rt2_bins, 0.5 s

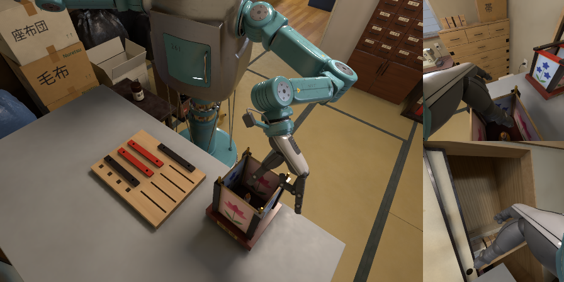R 525 -292 480, 85 26 -45, 44 -83 36, 96, tips 15 -12 123, 21 106 124, 4 106 125. L 570 466 202, 52 -10 -85, -17 -99 0, 71, tips 15 12 123, 16 -106 124, 6 -43 75. Base. Camera 868 434 690, -59 -26 -77, -43 90 3

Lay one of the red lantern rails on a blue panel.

0 128 128 128 128 128 128 0 128 128 128 128 128 128 128 128 128 134 113 155 128 128 116 137 128 113 129 128 142 129 128 128 128 128 128 128
